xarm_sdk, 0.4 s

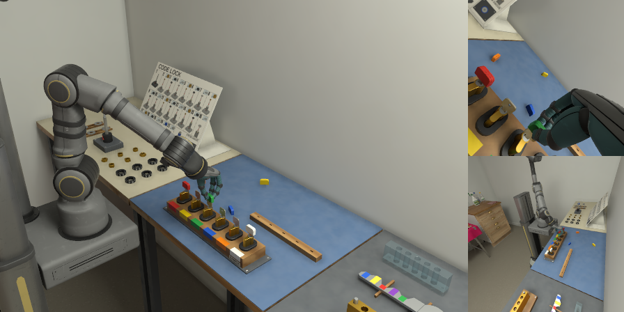R 349 -209 107, 3 1 -100, 100 7 3, 4, tips 13 30 104, 18 48 105, 3 46 105. Base. Camera -335 -1098 823, 58 67 -47, 75 -66 1
arm.set_servo_cartesian([349.2, -209.2, 107.4, 178.4, -0.3, 93.8])
arm.set_gripper_position(47)
arm.move_thumb(13.2, 29.9, 104.4)
arm.move_index(17.9, 47.5, 105.4)
arm.move_middle(3.3, 46.4, 105.1)
base.move(0.0, 0.0, 0.0)

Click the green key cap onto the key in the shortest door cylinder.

arm.set_servo_cartesian([349.7, -208.9, 98.0, 178.4, -0.3, 93.8])
arm.set_gripper_position(0)
arm.move_thumb(14.0, 40.1, 101.0)
arm.move_index(17.4, 42.2, 103.2)
arm.move_middle(3.6, 42.9, 103.6)
